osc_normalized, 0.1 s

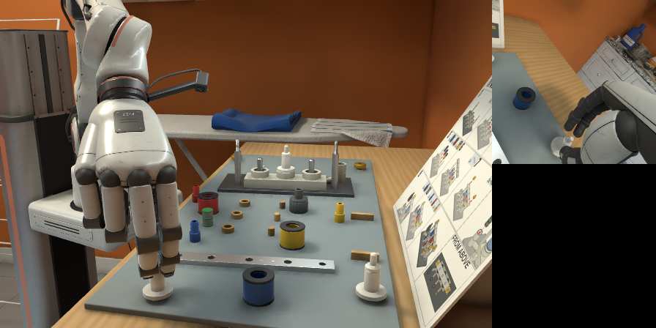R 601 -406 68, 3 -2 -100, 72 -69 4, 26, tips 21 43 177, 33 90 178, 9 90 178, -14 57 93, -31 56 85. Base. Camera 957 -792 320, -48 84 -26, 87 50 -1

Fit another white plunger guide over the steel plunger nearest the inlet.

[0.000, 0.000, -0.032, 0.000, 0.000, 0.000, 0.62, 0.000, 0.000, 0.000, 0.000, 0.000, 0.000, 0.000, 0.000, 0.000, 0.000, 0.000, 0.000, 0.000, 0.000, 0.000, 0.000, 0.000, 0.000]
